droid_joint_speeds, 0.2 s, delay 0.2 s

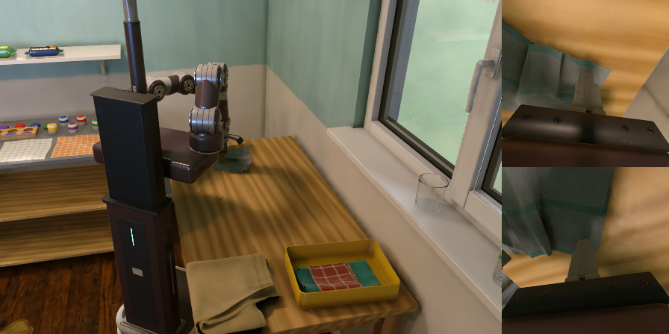R joints -16 33 57 75 26 6 -124, 429 -70 45, 14 9 -99, -89 -42 -17, 0. L joints -19 81 1 52 1 41 -36, 582 6 44, 6 -3 -100, 81 59 3, 0. Torso joints 749. Base. Camera -1283 -915 1074, 81 33 -49, 38 -92 1

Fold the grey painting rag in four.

[-0.03, 0.10, -0.08, 0.01, -0.03, -0.04, 0.07, 1.00, 0.00, 0.07, -0.01, -0.07, 0.00, 0.01, 0.00, 1.00, 0.000, 0.000, 0.000, 0.00]
